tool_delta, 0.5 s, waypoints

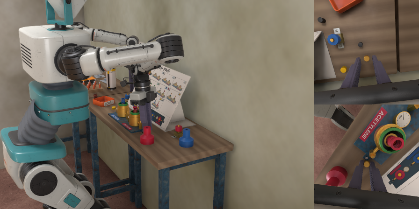R -42 610 1501, 10 99 -6, 52 0 86, 18. L -125 591 1995, 0 100 0, -48 0 88, 33. Base. Camera 629, 0 32 95, 100 0 0

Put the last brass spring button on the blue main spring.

R511508432500500500494 B500500500
